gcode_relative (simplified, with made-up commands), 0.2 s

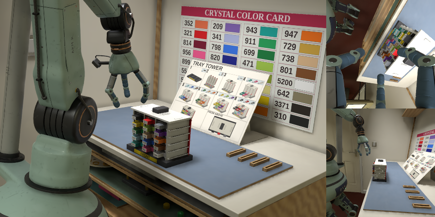R 239 106 227, 21 0 -98, 98 1 21, 76, tips 0 -45 146, 40 24 147, -40 23 147. Base. Camera -479 -871 527, 64 72 -26, 76 -65 5

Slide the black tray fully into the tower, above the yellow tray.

G91 G1 X-8.0 Y-10.2 Z19.0 A0.0 B0.0 C0.0 S74.3
